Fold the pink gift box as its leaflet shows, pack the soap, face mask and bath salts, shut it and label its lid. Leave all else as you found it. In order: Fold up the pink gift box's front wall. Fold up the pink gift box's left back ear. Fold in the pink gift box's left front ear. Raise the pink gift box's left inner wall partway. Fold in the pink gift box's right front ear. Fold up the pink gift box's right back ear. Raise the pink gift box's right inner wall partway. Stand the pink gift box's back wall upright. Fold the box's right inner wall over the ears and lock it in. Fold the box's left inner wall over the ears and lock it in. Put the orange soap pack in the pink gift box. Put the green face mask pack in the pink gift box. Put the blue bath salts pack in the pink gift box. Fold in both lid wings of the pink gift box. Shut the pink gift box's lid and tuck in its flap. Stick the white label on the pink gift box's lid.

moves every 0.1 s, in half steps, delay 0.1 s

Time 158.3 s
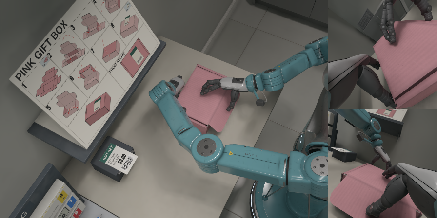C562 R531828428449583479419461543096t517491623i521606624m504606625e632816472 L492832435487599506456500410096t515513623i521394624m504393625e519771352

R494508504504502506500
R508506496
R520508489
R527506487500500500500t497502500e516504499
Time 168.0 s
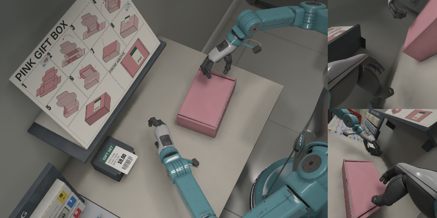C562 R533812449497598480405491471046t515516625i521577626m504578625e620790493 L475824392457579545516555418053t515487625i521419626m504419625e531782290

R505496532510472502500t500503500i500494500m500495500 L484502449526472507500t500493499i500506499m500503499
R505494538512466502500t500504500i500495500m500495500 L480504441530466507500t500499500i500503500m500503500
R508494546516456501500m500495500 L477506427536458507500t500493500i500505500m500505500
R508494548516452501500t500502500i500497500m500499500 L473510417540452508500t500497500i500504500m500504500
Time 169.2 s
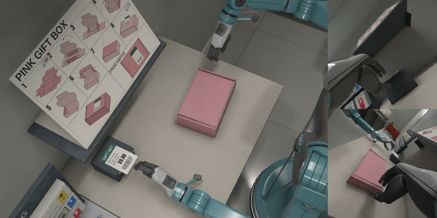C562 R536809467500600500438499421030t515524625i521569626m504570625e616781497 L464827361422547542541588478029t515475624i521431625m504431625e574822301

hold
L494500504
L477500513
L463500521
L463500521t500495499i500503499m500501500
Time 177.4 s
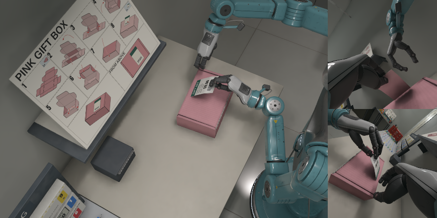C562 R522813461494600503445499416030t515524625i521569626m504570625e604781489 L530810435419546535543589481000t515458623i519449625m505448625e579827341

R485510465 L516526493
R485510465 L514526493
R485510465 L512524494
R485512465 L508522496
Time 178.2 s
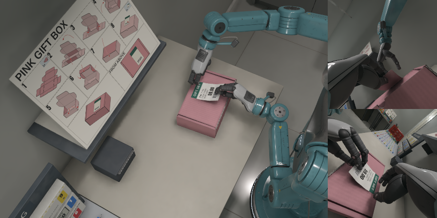C562 R516817447494600503445499416030t515524625i521569626m504570625e598783482 L534820432419546535542589482000t515458623i520449625m505448625e582828338

hold
hold
hold
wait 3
R500512488
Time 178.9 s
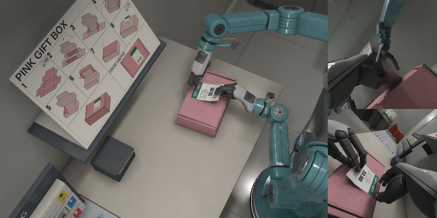C562 R516817446494600503445499416030t515524625i521569626m504570625e597783482 L534820432419546535543589482000t516458623i521449625m505448625e582828338

R499522474
R499526470
R499524474
R499522484
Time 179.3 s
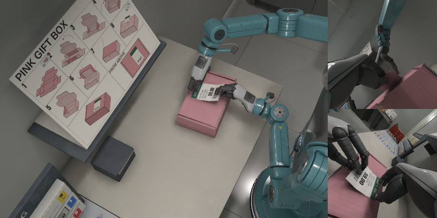C562 R516821442494600503445499416030t515524625i521569626m504570625e597785481 L534820432419546535543589482000t516458623i521449625m505448625e582828338

R498518494
R500516500
R500516500
hold
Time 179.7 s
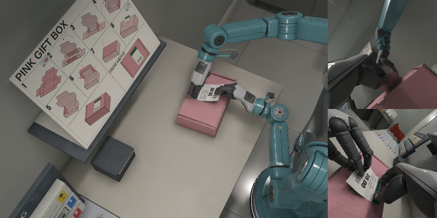C562 R516824440493600502445498416030t515524625i521569625m504570625e597786479 L534820432419546535543589482000t516458623i521449625m505448625e582828338

R502516502i500501500
Rt500501500
hold
Lt504484494i499513494m500506498
Ri500501500 Lt501495498i500505498m500502499
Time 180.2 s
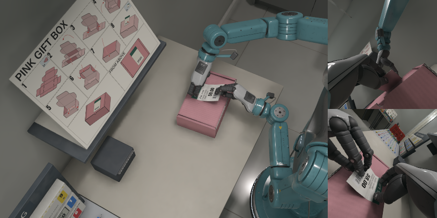C562 R516824439493600503445499416030t515524624i521569625m504570625e597786479 L534820432419546535542589482000t516458623i521449625m505448625e582828338

Lt500501500i500499500m500499500
Rt499501500 Lt500501500i500498500m500498500
Lt500501500i500498500m500498500
Lt500502500i500498500m500497500
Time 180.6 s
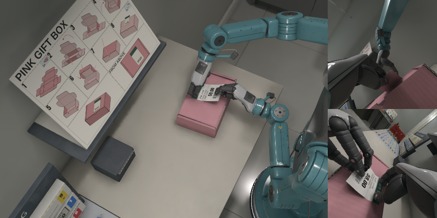C562 R516824440493600503445499416030t515524624i521569625m504570625e597786479 L534820432419546535542589482000t515460624i521448626m505447625e582828338

Lt500506500i500493500m500494500
Lt500511500i500490500m500491500
Lt500512500
Lt500510500m499495500
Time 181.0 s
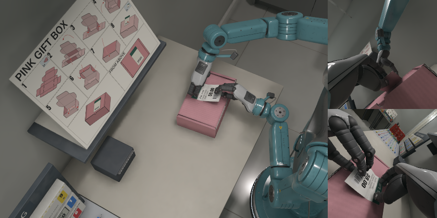C562 R516824440493600503445499416030t515524624i521569625m504570625e597786479 L535820432419546535542589482009t515466624i520442625m505442625e582828338

L500500500t500507500
Ri500501501 L506498496
L514496495t500501501
L520496493t499499500
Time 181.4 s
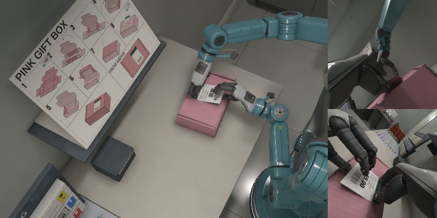C562 R516824440494600503445499416030t515524624i521569625m504570625e597786479 L535820432419546535542589482024t516476624i521437625m504437625e582828337

Rt499502500 L524496491500502498500t499497500
L522494491t499497500
L520494493t500496500
Rt499499501 L514498497t500496500
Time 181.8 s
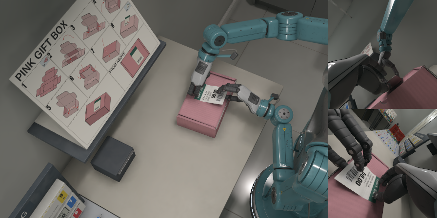C562 R516824439493600502445498416028t515526624i521569626m504570625e597787479 L538819430419547535543588481023t515475625i521437625m504437625e584828336

hold
Rt499498501i500502500 Lt500496499
Rt499497500
Rt499496500 L500500500
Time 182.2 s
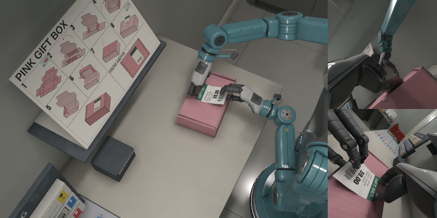C562 R516824439493600502445498416027t515527624i521569626m504570625e597787479 L540819430419547536543588481020t515471625i521437625m504437625e585828335

L498500500
R500514502t499495501
R500510504
R500506504t499495501
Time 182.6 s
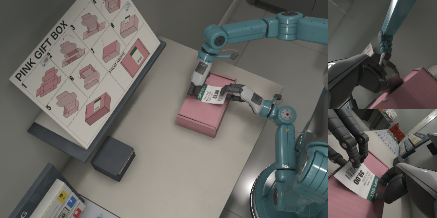C562 R516824439493600502445498416028t515526624i521569625m504570625e597787479 L540819430419547536543588481018t515470624i521437625m504437625e585828335

R498506504 L496500502
R494504506t499494501 L492500504
R490504508 L490500506
R488506508 L488502506
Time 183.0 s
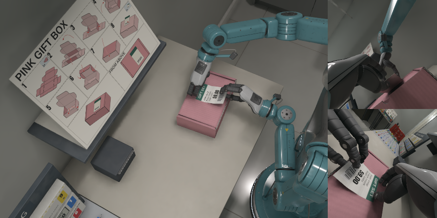C562 R515824440494600503445499416030t516525624i521570626m504570625e596786479 L540819430419547536543588481018t515470624i521437625m504437625e584828335

R488506510t498497500i500499500 L488500506
R488506510t497498500 L488500506
R488506508t497499500 L488502506
R488506508t497500500 L490502506
